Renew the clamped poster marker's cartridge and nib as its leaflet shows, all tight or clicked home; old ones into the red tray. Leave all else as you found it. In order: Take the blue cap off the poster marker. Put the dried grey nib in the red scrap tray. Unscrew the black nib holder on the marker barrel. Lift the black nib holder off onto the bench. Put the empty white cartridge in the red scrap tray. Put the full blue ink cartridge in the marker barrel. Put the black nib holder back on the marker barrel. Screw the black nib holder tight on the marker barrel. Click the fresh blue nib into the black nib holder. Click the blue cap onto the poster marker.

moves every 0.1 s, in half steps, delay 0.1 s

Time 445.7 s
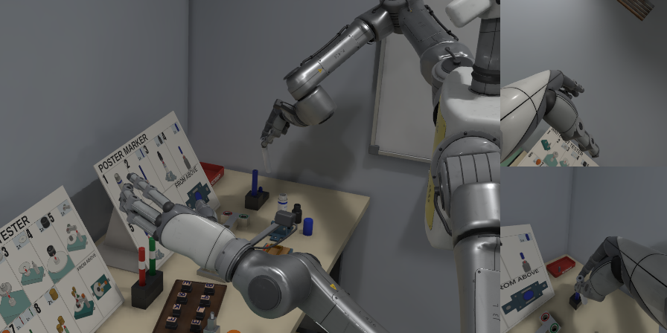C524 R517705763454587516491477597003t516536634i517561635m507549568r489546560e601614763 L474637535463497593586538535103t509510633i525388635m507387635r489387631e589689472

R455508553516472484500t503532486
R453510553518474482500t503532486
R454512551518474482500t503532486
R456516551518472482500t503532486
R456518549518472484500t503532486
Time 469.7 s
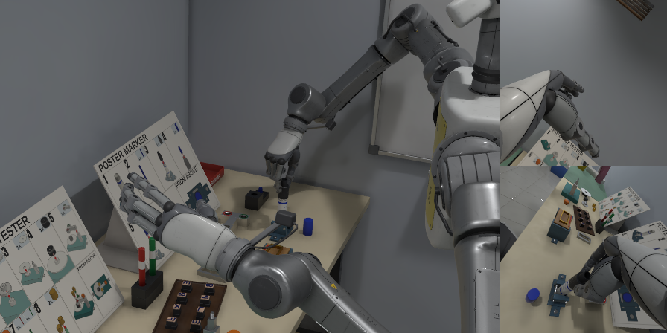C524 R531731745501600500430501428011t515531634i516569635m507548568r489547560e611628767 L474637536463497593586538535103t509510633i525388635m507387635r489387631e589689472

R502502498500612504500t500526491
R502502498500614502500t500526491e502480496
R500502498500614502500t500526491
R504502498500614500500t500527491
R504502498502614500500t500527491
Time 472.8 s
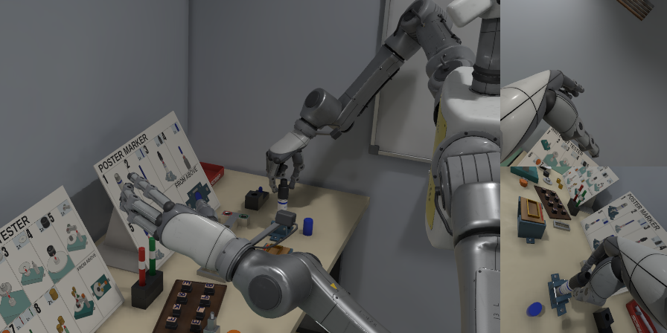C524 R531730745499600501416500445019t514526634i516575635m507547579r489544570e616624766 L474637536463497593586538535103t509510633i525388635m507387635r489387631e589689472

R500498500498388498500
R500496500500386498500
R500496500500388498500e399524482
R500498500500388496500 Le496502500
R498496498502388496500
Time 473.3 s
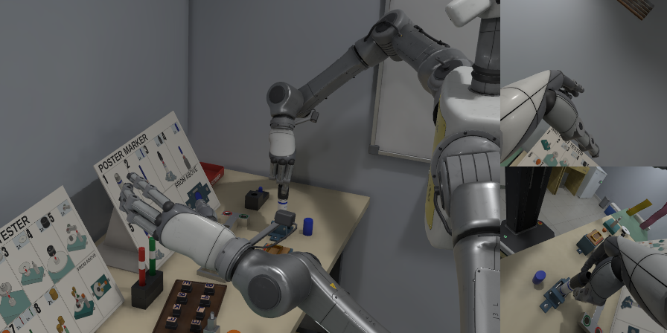C524 R532731745498600500505500400019t514526634i516575635m507547580r489543571e597632765 L474637536463497593585538535103t509510633i525388635m507387635r489387631e589689473

R498496498502386498500
R500498498502386498500
R500496498502388496500
R500496498502388496500
R500496498502388498500
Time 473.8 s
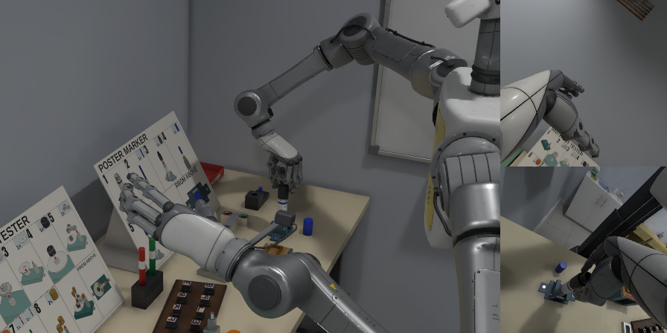C524 R532731745499600499589501455019t514526634i516575635m507547580r489543571e577633758 L474637536463497593585538535103t509510633i525388635m507387635r489387631e589689472

R500496500502386498500
R500498498504386498500e472464483
R500498498504386500500
R500496498502386500500
R502498500502388498500
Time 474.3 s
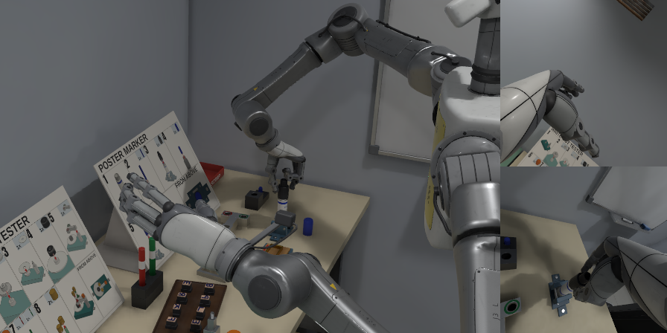C524 R531731745499600500584501554019t514526634i516575635m507547580r489543571e570626754 L474637535463497593585538535103t509510633i525388635m507387635r489387631e589689472

R500498500502388500500
R500498498500386500500e527464507
R502498498500386500500
R502498498502388502500
R502496498502404502500
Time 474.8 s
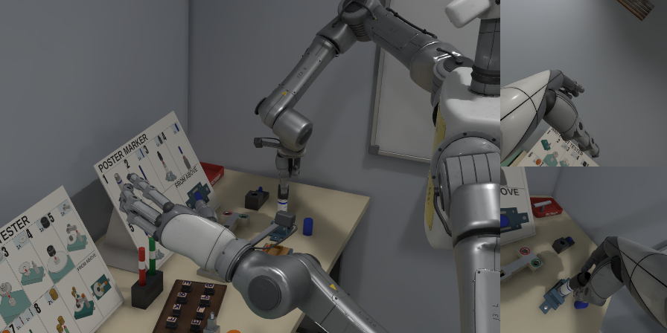C524 R531731745501600500495500600019t514526634i516575635m507547580r489543571e577617757 L474637535463496593586538535103t509510633i525388635m507387635r489387631e589689472

R504496497500446502500
R502498498
hold
hold
hold
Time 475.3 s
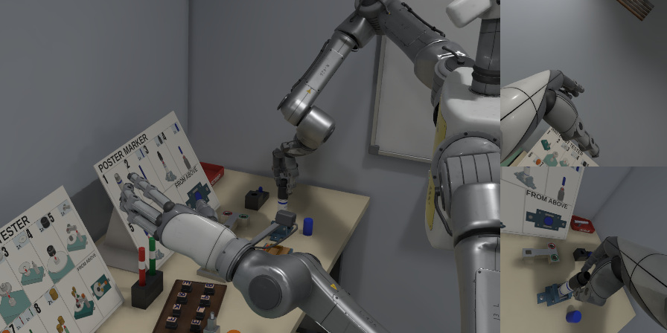C524 R531731745500600500452500588019t514526634i516575635m507547580r489543571e586614759 L474637535463497593586538535103t509510633i525388635m507387635r489387631e589689472

R504498500500502500500
R504498500500504500500t501504500i500496500
R502500500500504500500
R502500500500506500500t501504500i500496500
R502498498500508500500t501503500i500496500
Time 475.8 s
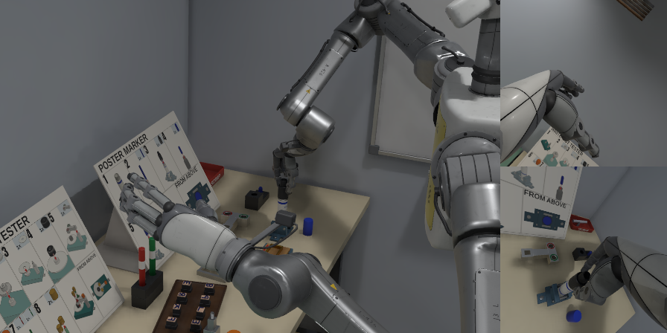C524 R532731745500600500454500589015t515528634i516573635m507547580r489543571e586614759 L474637535463497593585538535103t509510633i525388635m507387635r489387631e589689472

R502498498500510500500t500498500i500496500
R502498500500516500500t500499500i500499500
R502498500500530500500t500509498i501490497m500500499r500500499
R502500500500562500500t502520495i503482494m500500497r500500497e452514484
R502500500500592500500t502525492i504476491m500500496
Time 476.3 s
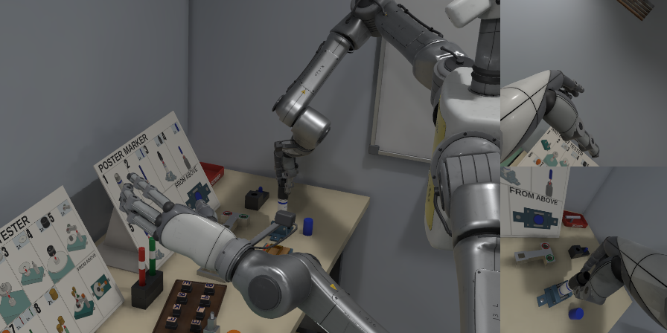C524 R532730745500600500469500595013t515529634i517570635m507547579r489544571e583615759 L474637535463497593585538535103t509510633i525388635m507387635r489387631e589689472

R500500498500608500500t502524492r500500497
R500500500500612500500t502525492m500500497r500500497
R500498500500612500500t502524492i503477491m500500497r500500497e463532486
R500498500498612500500t502524492m500500497r500500497
R500500502498612500500t502524492m500500497r500501497
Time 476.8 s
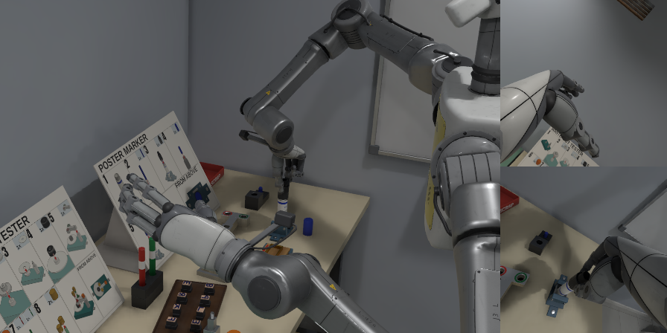C524 R532731745499600500559500581011t515531634i517568635m507547574r489544566e571623754 L474637535463497593586538535103t509510633i525388635m507387635r489387631e589689472

R502500502498614500500t502524492m500500497r500501497
R502500502500612500500t502524492m500500497r500501497
R502500502500612500500t502524492m500500497r500501498e517528510
R502500502498612502500t502524492m500501498
R502500502498612502500t502524492r500502499
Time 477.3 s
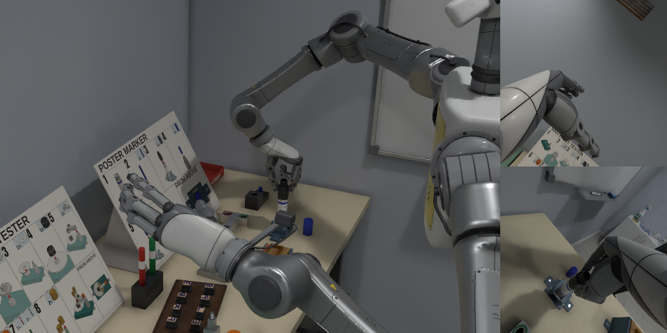C524 R531731745500600501599500489011t515531634i516568635m507547569r489545561e572632756 L474637535463497593586538535103t509510633i525388635m507387635r489387631e589689472

R504500502500612502500t502524492m500501499
R504500502500612502500t502524492
R504498502500612502500t502524492e575496527
R504498502498612504500t502525492
R504500502498614504500t502525492
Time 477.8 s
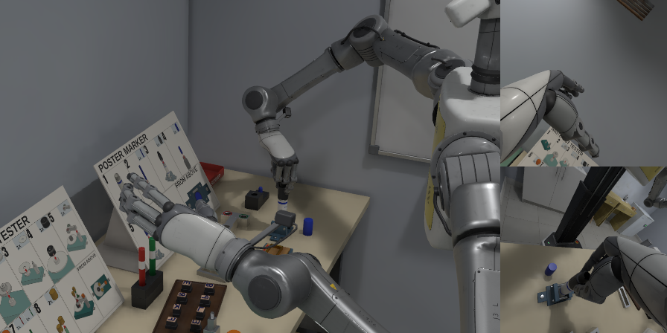C524 R531731745501600501542500409011t515531634i516568635m507548568r489547560e587635762 L474637536463497593586538535103t509510633i525388635m507387635r489387631e589689472

R506500503500614502500t502525492
R506498501500614502500t502525492
R506500501500614504500t502524492
R506500501500612504500t502525492
R506498501500612502500t502525492
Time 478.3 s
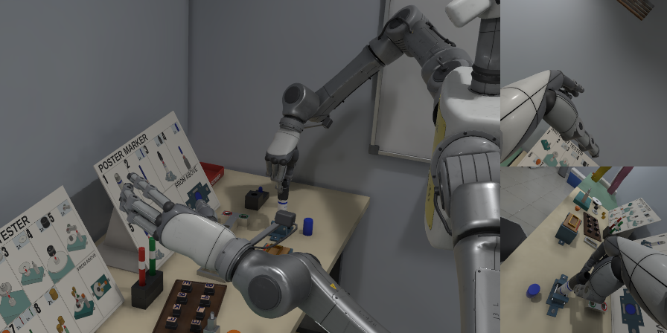C524 R531731745501600500451501413011t515531634i516569635m507548568r489547560e610629766 L474637536463497593586538535103t509510633i525388635m507387635r489387631e589689472

R504498498500612502500t502524492
R502498498500612502500t502524492e512472497
R502498498502612502500t501524492
R504500498502614500500t502525492i504477492
R504498497502614500500t502525492e454520500
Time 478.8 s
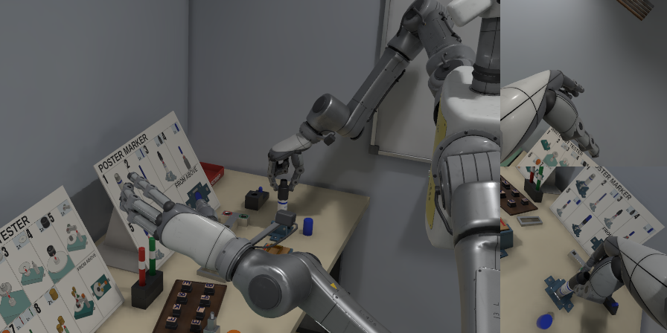C524 R531731745500600499400500509011t515531634i516568635m507548568r489547560e618622766 L474637536463497593585538535103t509510633i525388635m507387635r489387631e589689472

R502498498502612500500t502525492
R502500498504612498500t501524492i504476491
R502500498504612498500t502525491e404534490
R502500498502612498500t502525491
R502498498502604496500t502525491
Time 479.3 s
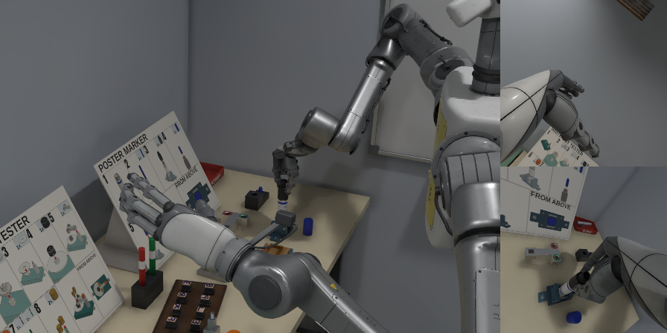C524 R531731745499600498458501591011t515531634i517569635m507548568r489547560e601629765 L474637535463497593585538535103t509510633i525388635m507387635r489387631e589689473

R502498498502566496500t502525491
Rt502525491
R502498498502504498500t501524492
Rt501524492e485496494
Rt501524492
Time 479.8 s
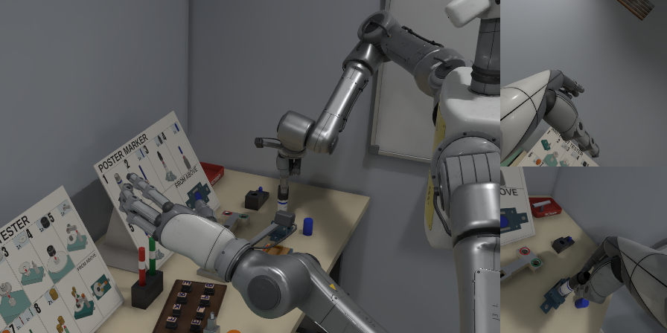C524 R532731745499600500507500600011t515532634i517569635m507548568r489547560e590633763 L474637536463497593586538535103t509510633i525388635m507387635r489387631e589689472

Rt501524491
Rt501518494i503482494
R500498500500498500500t500506499i501494499
R500498500500494500500t500499500i499500500
R502498500500482500500i500501500
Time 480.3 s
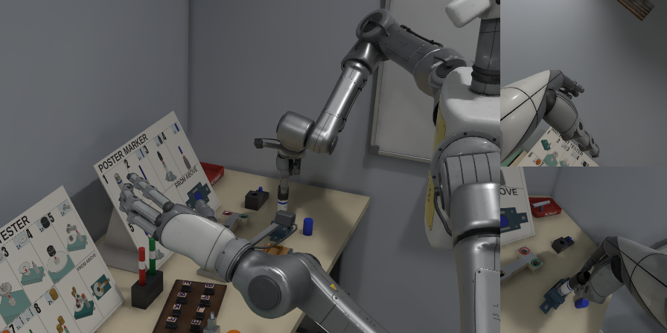C524 R532731745500600500506500600011t515531634i517570635m507548568r489547560e589632763 L474637535463497593586538535103t509510633i525388635m507387635r489387631e589689472

R502500500500466500500t500499500
R502500500500436500500i501500500
R502500500500406502500t499498500i500502500
R504498500500390502500t499496500i500503500e589468515
R506498501498386502500
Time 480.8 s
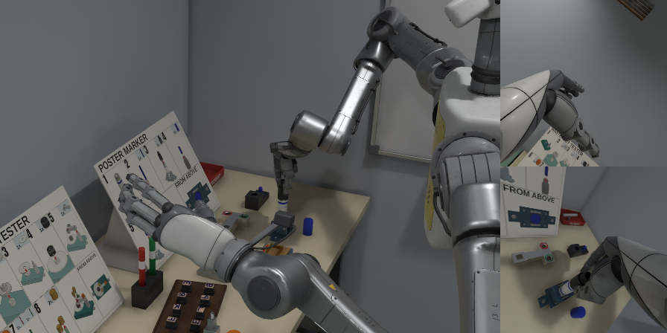C524 R531731745500600500461500592015t515529634i517572636m507548568r489547560e599630765 L474637535463497593586538535103t509510633i525388635m507387635r489387631e589689472

R504498500498386502500m500499505r500498504
R504498500498386502500m500499506r500497507
R502496500498386502500i500501500m499500506r500497507
R504496500498386502500m499500507r500499506
R506498503498386502500m500500502r500500504
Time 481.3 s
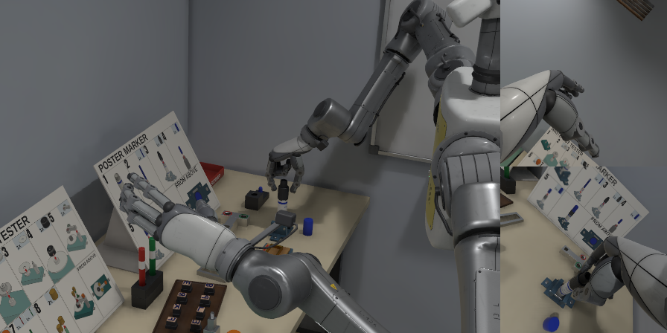C524 R531731745500600501401500512020t514525634i517575636m507547573r489544567e617623766 L474637535463497593586538535103t509510633i525388635m507387635r489387631e589689472

R506498503498386500500m500500502r500500503
R504498502498388498500t500501500m500500502e465538504
R502498502498388498500
R502500500498388498500m500500502
R500498500498388498500m500500502e410534491
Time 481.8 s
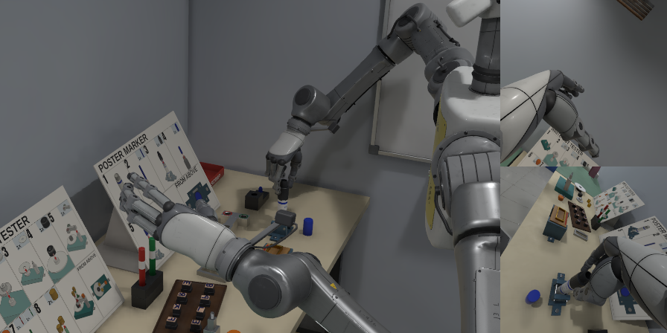C524 R532731745499600501441501419020t514526634i517576636m507547578r489543571e612629767 L474637536463497593586538535103t509510633i525388635m507387635r489387631e589689472

R500498500498388498500
R500496498500388498500
R500496498502386496500
R500496498502386496500
R500498498502388496500e411500469
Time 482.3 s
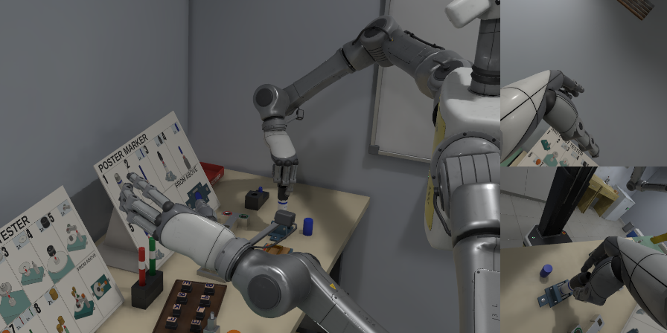C524 R532731745498600500540500408019t515526634i517576636m507547580r489543571e590636763 L474637536463497593586538535103t509510633i525388635m507387635r489387631e589689472

R500498498502388498500
R500496500502386498500
R502496500504386498500
R500496498504388498500
R500498498502386498500e468470482
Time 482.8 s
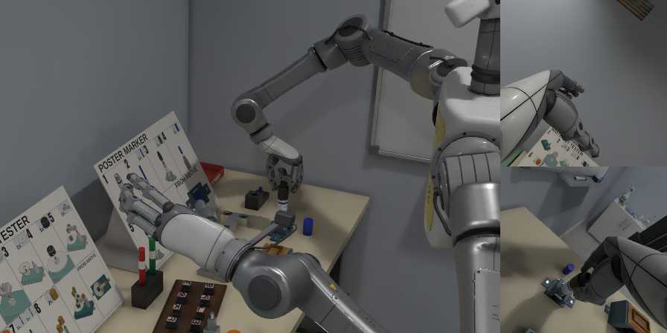C524 R532731745499600499599501488019t515526634i517576636m507547580r489543571e574633757 L474637535463497593586538535103t509510633i525388635m507387635r489387631e589689472

R500498498502386498500
R500498498502388498500
R502498500502388500500
R500498500502386500500
R502498498502386500500e523464507
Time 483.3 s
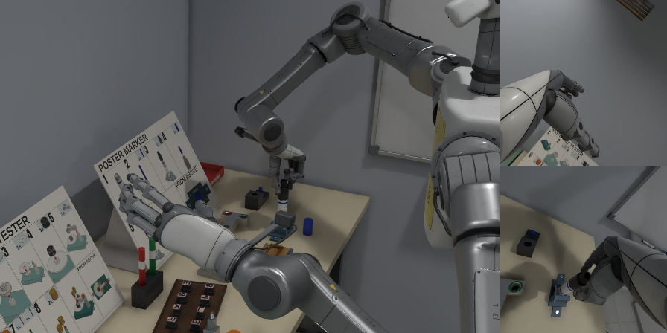C524 R531731745500600499560501580019t515526634i517576636m507547580r489543571e572625756 L474637535463496593586538535103t509510633i525388635m507387635r489387631e589689472

R502498498502388502500
R502496498502388502500
R502498498500394500500
R502498498500434500500
R504498498500476502500
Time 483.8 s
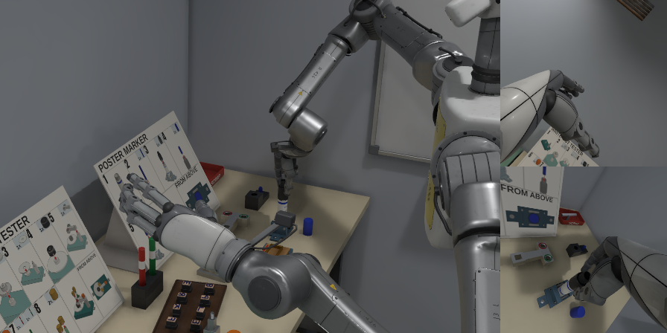C524 R531731745501600500462500593019t515526634i517576636m507547580r489543571e585617760 L474637535463496593586538535103t509510633i525388635m507387635r489387631e589689472

hold
hold
Rt500501500i499498500
R502498500500504500500t501504500i500494500
R502498500500506500500i500494500
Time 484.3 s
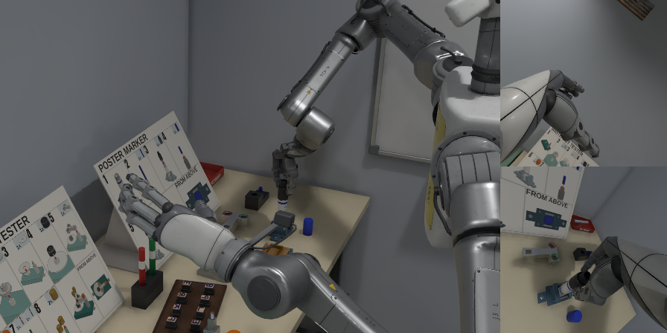C524 R531731745500600500453500588019t515526634i517576636m507547580r489543571e587616760 L474637535463497593586538535103t509510633i525388635m507387635r489387631e589689472

R500498500500506500500t501504500i500494500
R500500500500506500500t501504500i500498499
R502500500500508500500t500504499i500493498
R502500498500516500500t501516495i502483494m500500497r500500498
R502500498500530502500t503527491i505473490r500500497
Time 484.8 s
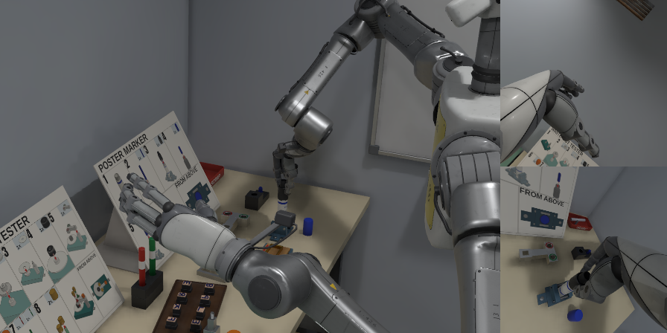C524 R531731745500600500458500591013t515530634i516570635m507547580r489543571e586617760 L474637535463497593586538535103t509510633i525388635m507387635r489387631e589689472

R502498500500562500500t503529489i506470488m500500496r500500497e454514484
R500498500500594500500t502529489m500500497r500500497
R500498500500610500500t503529489m500500497r500500497
R502498500500612500500t503529489m500500497r500500497e454532482
R502498500500612500500t503529489m500500497r500501497
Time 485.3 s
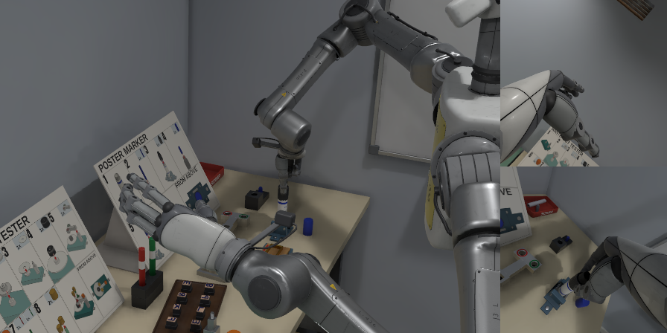C524 R531731745499600500522500598010t515531634i516568635m507547575r489544566e576622757 L474637535463497593586538535103t509510633i525388635m507387635r489387631e589689472

R502498500498612500500t503529489m500500497r500501497
R502498500498610500500t503529489m500500497r500501497
R502500500498610500500t503529489m500500497r500501497
R502500500498612500500t503529489m500501497e502532502
R502498502500612500500t502529489r500501499
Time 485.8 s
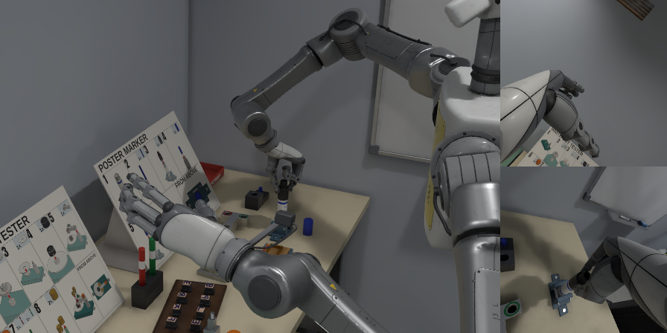C524 R531731745500600500595500532010t515531634i516569635m507547570r489545562e571631755 L474637535463497593586538535103t509510633i525388635m507387635r489387631e589689472

R502498502500612500500t502529489r500501499
R502498502498612502500t502529489
R502500502498612502500t502529489
R504498502500612502500t502529489
R504498502500612502500t502529489
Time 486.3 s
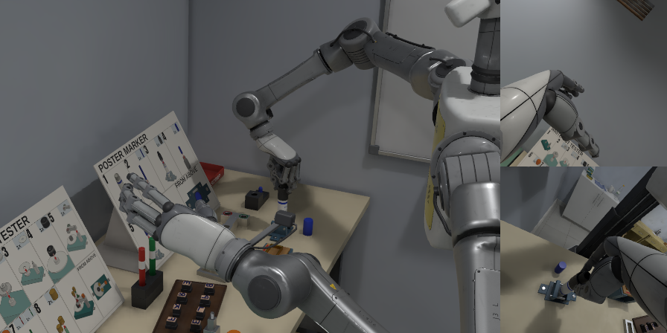C524 R531731745501600500576500435011t515531634i516569635m507548568r489546560e580637760 L474637535463497593586538535103t509510633i525388635m507387635r489387631e589689472

R504498502498612502500t502529489e581488526
R504498502498612504500t502529489
R504500500500612504500t502529489
R504498500500614502500t502529489
R504498500500612502500t502529489
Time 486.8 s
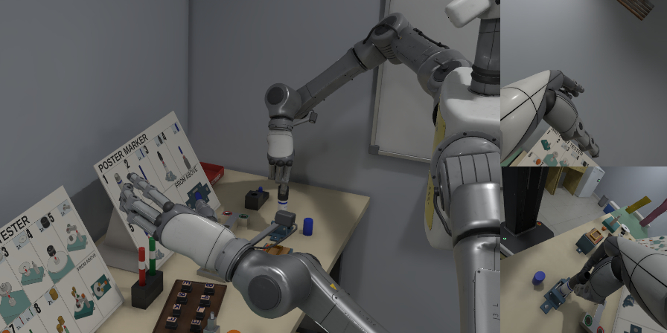C524 R531732745500600500483500402011t515531634i516569635m507548568r489546560e602633766 L474637536463497593586538535103t509510633i525388635m507387635r489387631e589689472

R504498500500612502500t502529489
R504498500500612504500t502529489
R504498498500612504500t502529489
R502498498500612502500t502529489
R500498498500612502500t502529489e480478496
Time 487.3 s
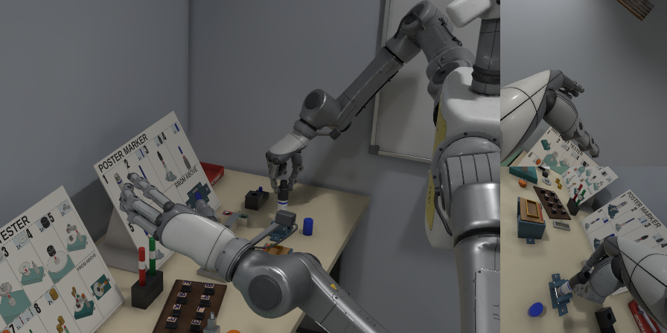C524 R531732745500600500406500465011t515532634i516569635m507548568r489546560e618625766 L474637536463497593585538535103t509510633i525388635m507387635r489387631e589689472

R502498498502610502500t502529489
R506498499502590498500t502531489i505473489
R506498497502568498500t502531488
R504498497502558500500t502531488
R503498494502554500500t502531488e458514499
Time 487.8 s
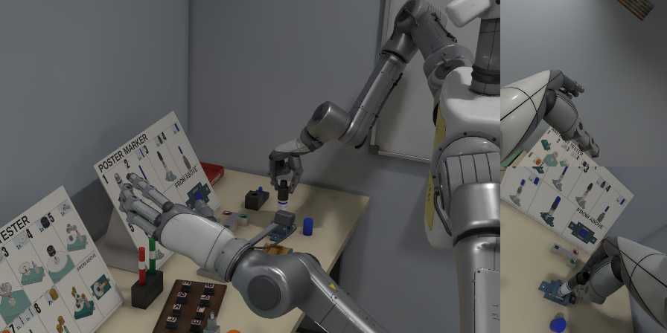C524 R531732746500600499413500549011t515531634i517567635m507548568r489546560e613623766 L474637536463497593586538535103t509510633i525388635m507387635r489387631e589689472

R501498492502554500500t502530489
R499498490502552498500t502530489
R495498487500534500500t502529489
Rt502529489
Rt502529489
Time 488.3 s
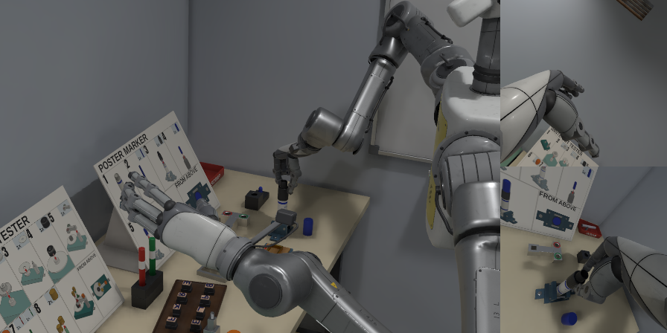C524 R533732746500600500442500581009t516532634i517567635m507548568r489546560e605626766 L474637536463497593586538535103t509510633i525388635m507387635r489387631e589689473

Rt502529489
R500498498t502529489
Rt502529489
Rt502529489
Rt501529489
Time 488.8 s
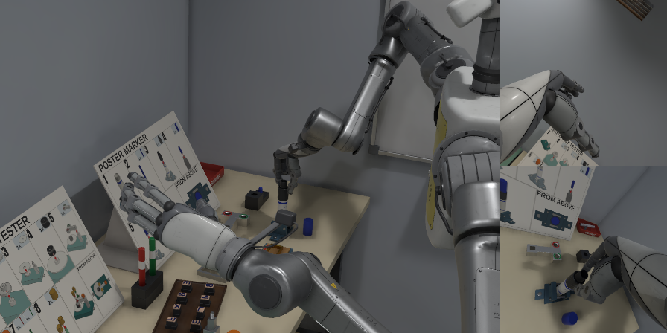C524 R533732746500600500442500581009t516532634i517566635m507548568r489546560e605626766 L474637536463497593585538535103t509510633i525388635m507387635r489387631e589689472

R502498498t501529489
Rt501529489
R500498498t501529489
Rt501529489
R502498498t501529489
Rt501529489
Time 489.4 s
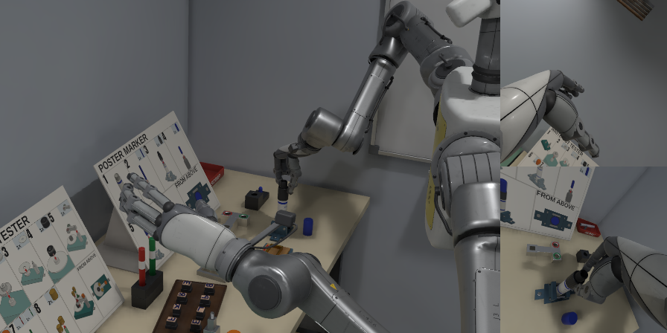C524 R533732746499600500442500582009t516532633i517566635m507548568r489546560e605626766 L474637535463497593585538535103t509510633i525388635m507387635r489387631e589689472

Rt501529489
Rt501529489
Rt501529489
R498498496500504500500t500516495i502485495
R495498491500514500500t500501500i500498500
R491498489500522500500t500499500i500501500
R493498491500524500500
R497494494500522498500t500500499i500499499
